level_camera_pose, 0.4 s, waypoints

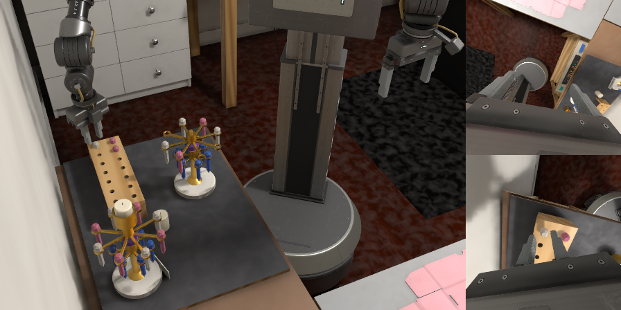R -409 995 1180, 0 100 0, 64 0 76, 30. L 381 673 981, 0 100 0, -88 0 -47, 110. Base. Camera 1116, 0 67 74, 100 0 0
R398749545500600500564500576030 L595668495500600500412500453110 B500500500

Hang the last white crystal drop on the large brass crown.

R399755545
